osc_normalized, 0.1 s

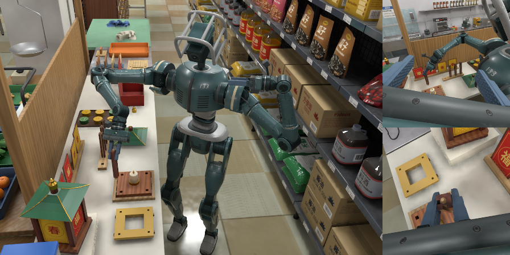R 557 -173 212, 65 20 -74, 29 -96 -1, 19. L 236 233 548, 24 -97 -7, -93 -20 -32, 110. Base. Camera 1482 619 1154, -76 -35 -55, -43 90 4

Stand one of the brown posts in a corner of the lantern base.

[0.031, 0.058, -0.036, 0.003, -0.004, 0.108, 0.83, 0.000, 0.000, 0.000, 0.000, 0.000, 0.000, -1.00, 0.000, 0.000, 0.000]
